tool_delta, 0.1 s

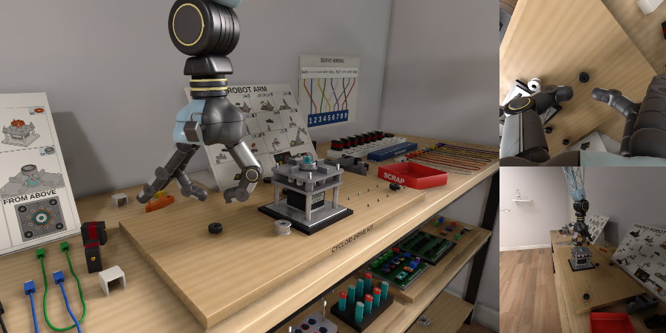R -63 207 498, 1 100 0, -98 1 20, 30, tips 0 -28 158, 30 122 160, 0 25 160, -30 122 159. Camera 293, 0 29 96, 100 1 0

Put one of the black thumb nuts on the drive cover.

R502503516499500500501t500500500i500505496m500500501r500503497
